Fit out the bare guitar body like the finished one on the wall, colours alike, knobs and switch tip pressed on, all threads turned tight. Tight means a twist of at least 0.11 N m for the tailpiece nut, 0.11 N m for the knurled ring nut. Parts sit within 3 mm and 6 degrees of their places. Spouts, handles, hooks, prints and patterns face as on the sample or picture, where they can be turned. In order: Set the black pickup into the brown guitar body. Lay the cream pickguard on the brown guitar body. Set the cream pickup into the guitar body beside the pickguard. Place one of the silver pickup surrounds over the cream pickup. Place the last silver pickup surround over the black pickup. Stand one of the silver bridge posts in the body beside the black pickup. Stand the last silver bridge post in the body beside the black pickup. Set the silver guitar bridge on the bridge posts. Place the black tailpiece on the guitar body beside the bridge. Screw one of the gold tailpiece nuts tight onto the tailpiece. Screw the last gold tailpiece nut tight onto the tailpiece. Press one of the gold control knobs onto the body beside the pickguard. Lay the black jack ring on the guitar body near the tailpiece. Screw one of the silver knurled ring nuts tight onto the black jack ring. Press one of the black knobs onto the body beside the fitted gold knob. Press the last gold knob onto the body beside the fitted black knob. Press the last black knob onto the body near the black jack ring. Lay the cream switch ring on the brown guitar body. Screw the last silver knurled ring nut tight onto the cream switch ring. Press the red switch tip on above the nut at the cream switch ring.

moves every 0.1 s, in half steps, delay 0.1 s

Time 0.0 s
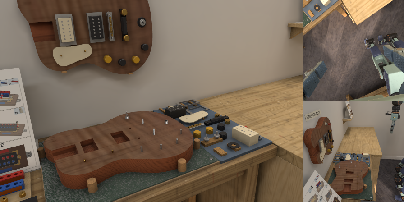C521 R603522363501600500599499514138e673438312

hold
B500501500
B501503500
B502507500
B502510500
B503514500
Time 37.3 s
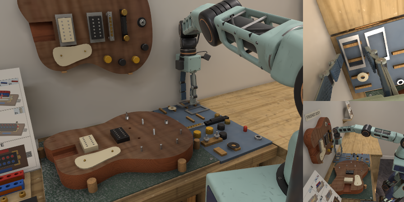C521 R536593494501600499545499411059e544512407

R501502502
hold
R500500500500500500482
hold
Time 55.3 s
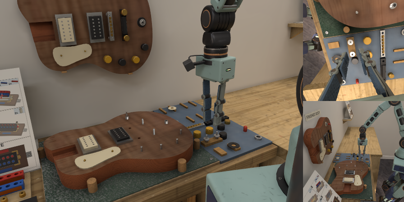C521 R545581418500600500445500584028e562447361

R503520501502498499500
hold
hold
hold
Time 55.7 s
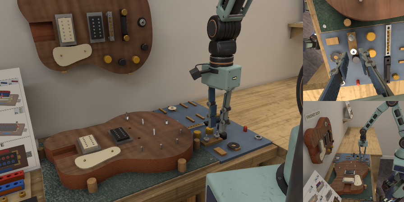C521 R548586419500600500444500583028e563448364

R500506500
R500516500
R500526500
R498530501
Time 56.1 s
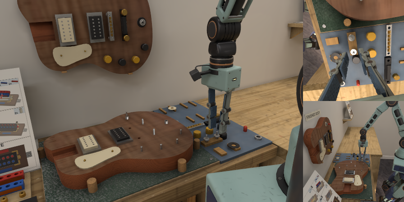C521 R548587419500600500444500583028e563449365

R498522501
R500514500
R500506500
hold
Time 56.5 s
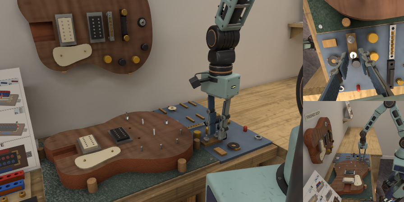C521 R548592419500600500444500583028e563451369

hold
R500500500500500500481
hold
hold
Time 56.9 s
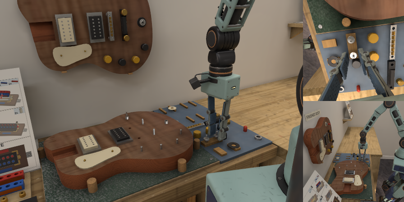C521 R548593419500600500444500583024e563451369

hold
hold
hold
hold
R500500500500500500504
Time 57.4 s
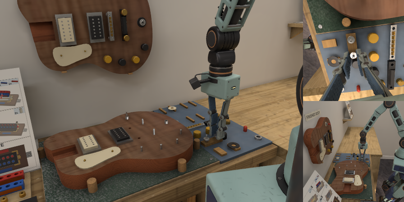C521 R548593419500600500444500583016e563451369

hold
hold
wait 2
R500484500
R498466501
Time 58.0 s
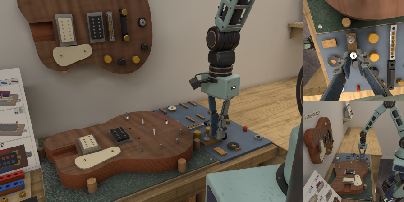C521 R548593419500600500444500583016e563451369

R489438498500502500500
R475422495499506498500
R444434489499506498500
R413456486500506500500
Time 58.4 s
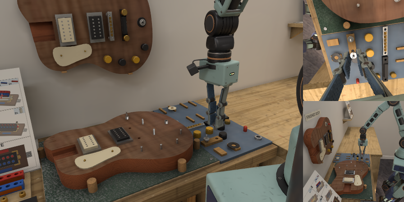C521 R545581418500600500446500584016e562446360

R398480485498506501500
R394494482498506501500
R393500481e454506507
R393500481501504502500
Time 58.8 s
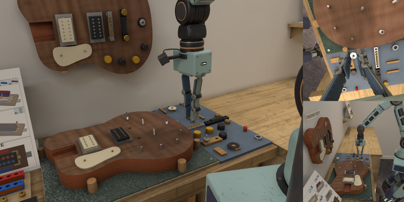C521 R525574415501600500450501586016e555446358

R391502482501506502500
R394504483
R405506485501504502500
R418508486499506503500
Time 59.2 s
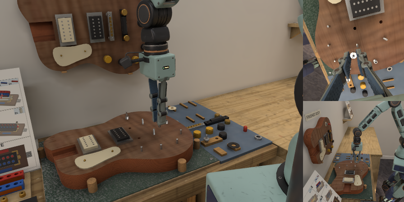C521 R501575411501600500452500588016e545448360

R447514490
R475520495500502500500
R493518500
R500516500
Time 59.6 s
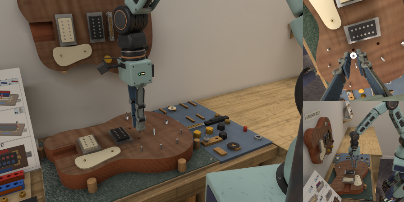C521 R488578409501600500455500589016e538452363

R502510499
hold
hold
R500502500501500502500
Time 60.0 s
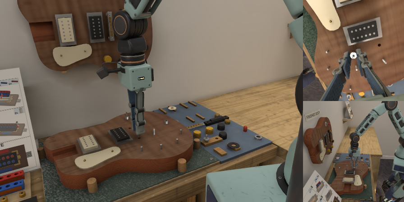C521 R488580409501600500455500589016e537452364

R498504501
R500506500
R500508500
R500508500
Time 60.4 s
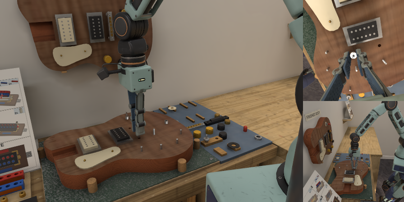C521 R488581409500600501455499589016e537453364

R500510500
R500512500
R500516500
R500514500
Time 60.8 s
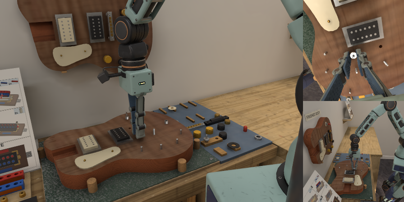C521 R488584409500600501455499589016e536453365

R500510500
R500506500
hold
hold
R500500500500500500511
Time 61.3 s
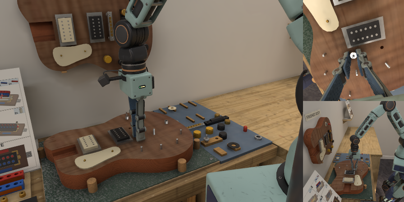C521 R488585409500600501455499589016e536454366

hold
hold
hold
R500494500
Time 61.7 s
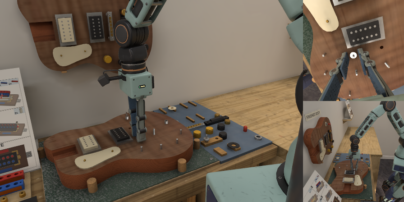C521 R488585409500600501455499589027e536454366

R500480500
R511460502
R534446504
R563452508
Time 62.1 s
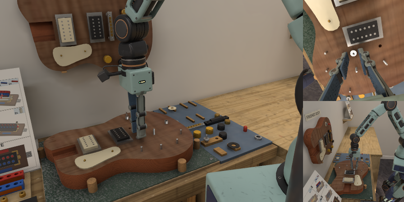C521 R489581409500600501455499589028e538452364

R590476509
R604496511
R608502514
R610502512499500498500
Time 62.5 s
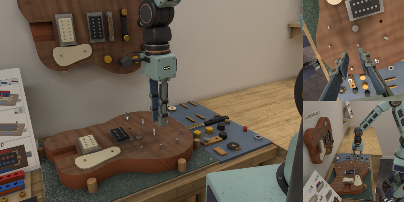C521 R507575411499600501455499589028e548447358

R609506511
R603520510
R592540510499500498500
R566548508
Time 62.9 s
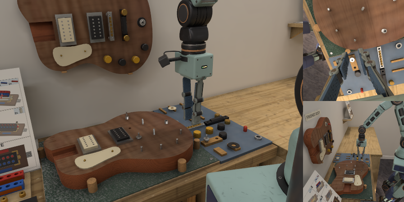C521 R530577413499600500455499589028e557445356

R529542504
R507528500
R500512500
hold
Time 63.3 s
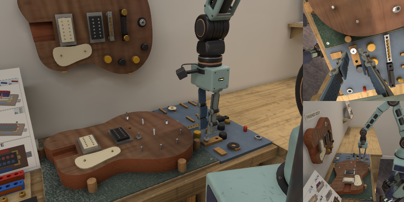C521 R539585414500600500455500589028e559447362

hold
hold
R500508500
R500516500
R500524500
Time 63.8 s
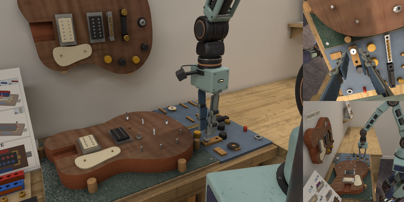C521 R539586414500600500455500589028e559448363

R500528500
R499524498
R500516500
R500506500
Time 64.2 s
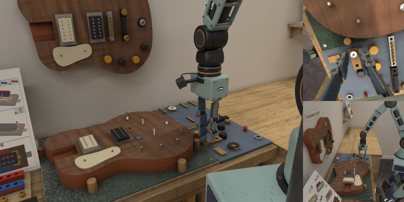C521 R539592414500600500455500589028e558450367

hold
hold
R498500501500500500482
hold
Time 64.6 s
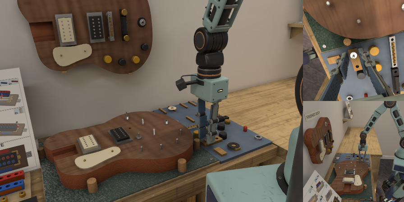C521 R539593414500600500455500589027e558450367

R500500500
hold
hold
hold
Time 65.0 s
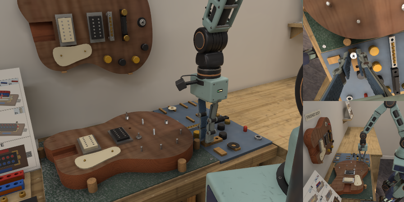C521 R539593414500600500455500589016e557450367

R500500500500500500504
hold
hold
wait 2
R500486500
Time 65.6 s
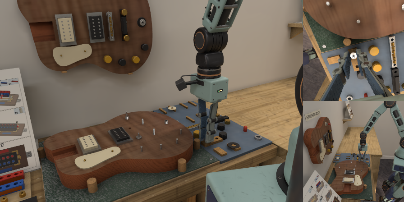C521 R539593414500600500455500589016e557450367

R498466501
R489438502
R475422505
R443430509
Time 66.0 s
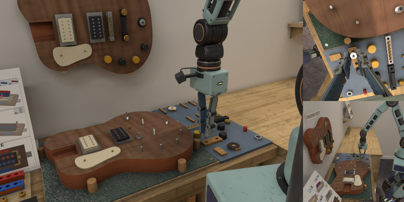C521 R538585414500600500455500589016e558447362

R415456514
R397478519
R393494520
R393500520e451524531
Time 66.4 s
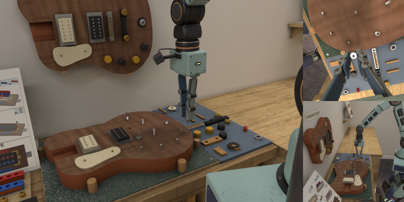C521 R522574417501600500455500590016e554446360

R391500521e447528529
R391502521
R397502519
R406506518
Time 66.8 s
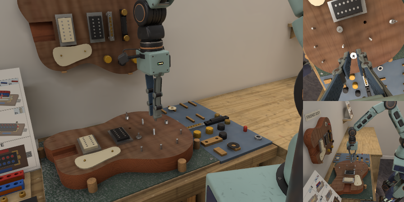C521 R498574422501600500455501590016e542453367

R418510514
R446516510
R475518505
R495518503
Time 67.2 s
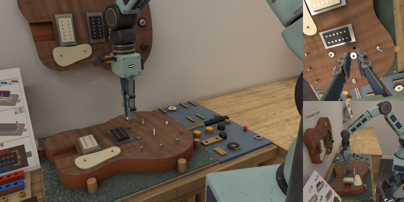C521 R481577425501600500455501589016e533460372

R500516500
R502510499
hold
hold
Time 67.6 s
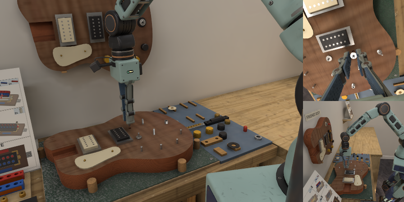C521 R480580425500600500455500590016e532462373

hold
R500502500
R500506500
R500508500
R500508500
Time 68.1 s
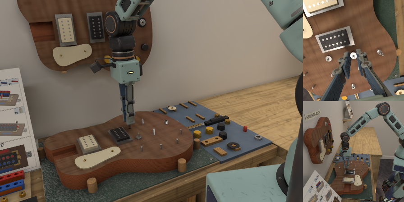C521 R480581425500600500455500590016e532462374

R500508500
R500510500
R500514500
R500518500
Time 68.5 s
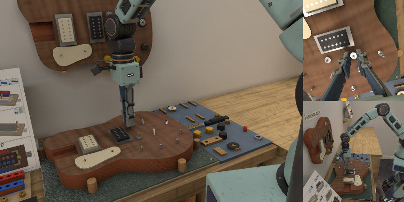C521 R480583425500600500455500590016e531462374

R500516500
R500510500
hold
hold
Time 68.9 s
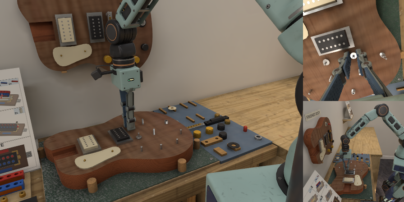C521 R480586425500600500455500589016e531464375

R500500500500500500511
hold
hold
hold
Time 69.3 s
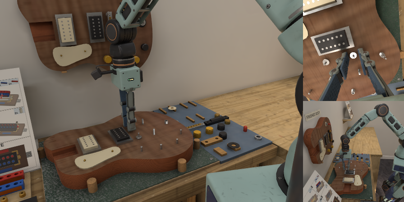C521 R480585426500600500455500590028e531464375

R499500498
R499490498
R503474501501500502496
R522458507
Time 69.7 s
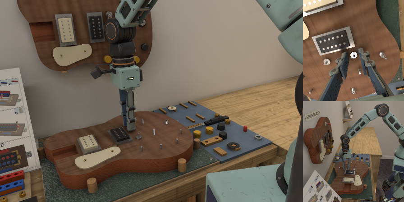C521 R480584425500600500455500589028e531463375

R548452514500500500500
R572466521
R590486526
R598498528
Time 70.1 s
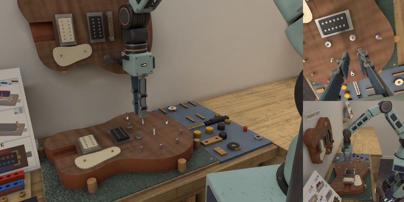C521 R492576429500600501455499589024e538458372

R601500528
R598500528
R597504529
R596514527
